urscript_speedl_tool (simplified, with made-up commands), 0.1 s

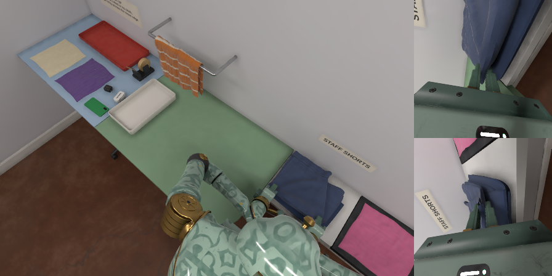R 458 1071 228, 58 49 65, -33 87 -37, 12. L 292 1068 368, 57 48 67, -31 88 -36, 12. Base. Camera 1129, 0 86 51, 100 1 0

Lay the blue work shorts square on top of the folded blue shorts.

right: speedl(in_tool([-0.002, 0.017, -0.001, 0.04, 0.00, 0.00]), a=5)
right: rq_move(238)
left: speedl(in_tool([0.000, 0.016, -0.003, 0.03, 0.00, 0.00]), a=5)
left: rq_move(241)
set_base([0.000, 0.000, 0.00])
